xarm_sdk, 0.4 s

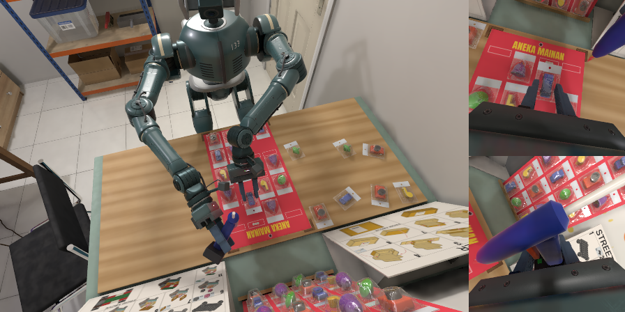R 811 -137 999, 90 34 -29, 37 -21 91, 44. L 661 -32 915, 58 -1 -81, 0 -100 1, 31. Base. Camera 941 -120 1661, -51 9 -86, 24 97 -5
right.set_servo_cartesian([811.1, -137.4, 998.8, 107.7, -18.1, 105.0])
right.set_gripper_position(337)
left.set_servo_cartesian([661.3, -32.2, 915.4, 179.2, -35.5, 0.7])
left.set_gripper_position(243)
base.move(0.0, 0.0, 0.0)

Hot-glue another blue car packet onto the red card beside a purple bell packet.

right.set_servo_cartesian([810.9, -137.4, 999.5, 107.7, -18.2, 105.0])
right.set_gripper_position(316)
left.set_servo_cartesian([689.4, -30.8, 895.1, 179.2, -35.5, 0.7])
left.set_gripper_position(230)
base.move(0.0, -0.1, 0.0)
